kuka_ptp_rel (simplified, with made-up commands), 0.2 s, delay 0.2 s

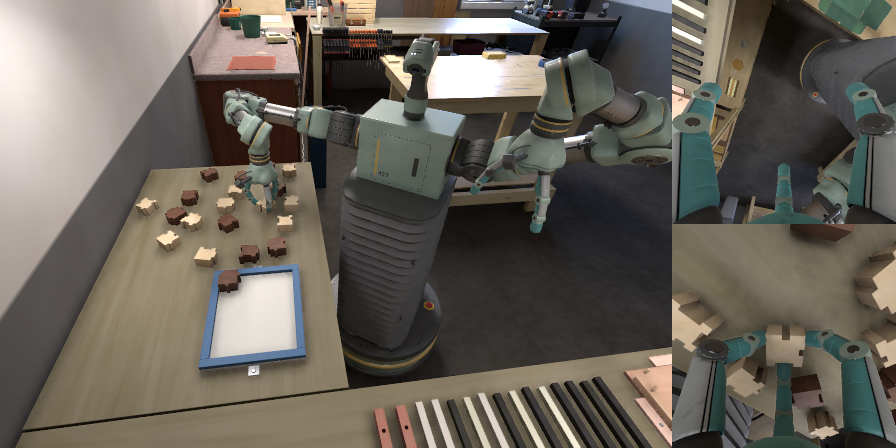R joints 115 82 -104 138 -118 116 -34, 298 -361 33, 0 0 -100, -62 -79 0, 42, tips 0 -30 147, 27 19 147, -21 12 146. L joints 152 57 -108 109 -104 145 -92, 318 310 291, 0 0 -100, 0 -100 0, 142, tips 0 82 147, 71 -41 147, -71 -41 147. Torso joints 250. Base. Camera 1005 231 703, -69 -33 -64, -45 89 3

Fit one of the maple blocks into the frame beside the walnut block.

R: PTP_REL {A1 2.19, A2 -0.88, A3 1.76, A4 -1.06, A5 1.39, A6 3.47, A7 -0.72}
R: GRIP(27.1)
